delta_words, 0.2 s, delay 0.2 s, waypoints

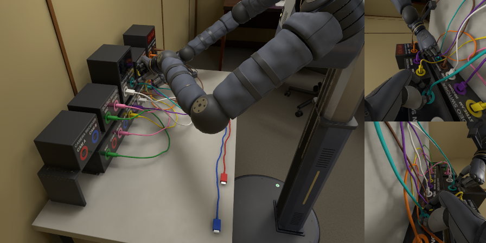R -139 625 1065, -77 64 2, -16 -16 -97, 0, tips 15 36 124, 17 55 125, 6 44 68, -10 40 60, -21 40 54. L -178 505 909, -77 63 7, -9 0 -100, 0, tips 13 -37 125, 17 -55 126, 7 -45 63, -10 -43 56, -22 -42 51. Base. Camera 673, 0 61 79, 100 0 0

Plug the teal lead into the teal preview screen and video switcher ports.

R left 10 down 2 away 1 tipaway 13 tipright 2t504530487i505471484m500500496r500501497l500501497 L left 7 down 3 tipaway 0 open 1t503482493i502515494m500500501r500500500l501501501
